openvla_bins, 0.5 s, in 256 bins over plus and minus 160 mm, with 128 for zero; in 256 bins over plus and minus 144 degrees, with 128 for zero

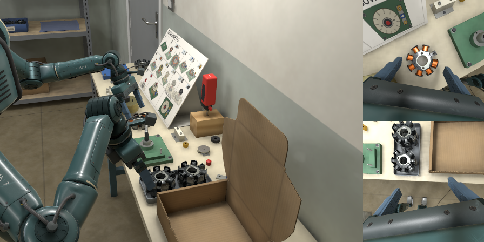R -109 127 935, 28 72 64, 55 42 -72, 110. L -175 -40 1407, 36 87 33, -33 45 -83, 98. Base. Camera 720, 3 -87 -49

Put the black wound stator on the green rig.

128 128 128 128 128 128 255 136 154 142 128 129 129 227 128 128 128
